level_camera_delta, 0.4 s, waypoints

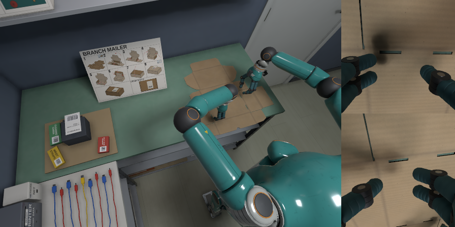R 444 895 629, -22 95 -22, 30 -15 -94, 35, tips 0 -27 145, 12 25 146, -12 25 146. L 261 911 483, -4 99 10, -29 -11 95, 51, tips 0 35 145, 12 -33 147, -12 -33 147. Base. Camera 959, 1 89 46, 100 -1 0

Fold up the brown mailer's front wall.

R435529474496503523501t500500500i500500500m500500500 L604491454522499507501t500500500i500500500m500500500
